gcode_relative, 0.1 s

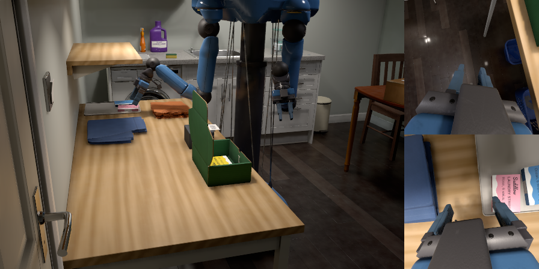R 191 -601 85, 22 -44 -87, -87 -49 3, 94. L 454 209 133, 54 19 -82, 14 -98 -14, 35. Base. Camera 2074 179 626, -92 -19 -34, -21 98 1

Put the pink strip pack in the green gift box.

T1 G91 G1 X-20.2 Y-15.4 Z-4.0 A0.8 B0.1 C-1.6 S93.6
